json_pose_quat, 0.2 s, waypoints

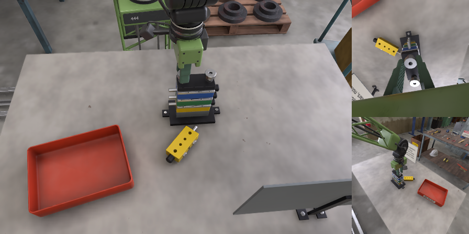R 806 7 169, 0 0 -100, -100 4 0, 28. Base. Camera 1205 -108 638, -52 13 -85, 21 98 3
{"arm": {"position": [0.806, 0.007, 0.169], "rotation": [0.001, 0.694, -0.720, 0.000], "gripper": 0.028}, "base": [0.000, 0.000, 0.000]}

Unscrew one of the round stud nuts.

{"arm": {"position": [0.806, 0.008, 0.169], "rotation": [0.001, 0.811, -0.585, 0.000], "gripper": 0.023}}
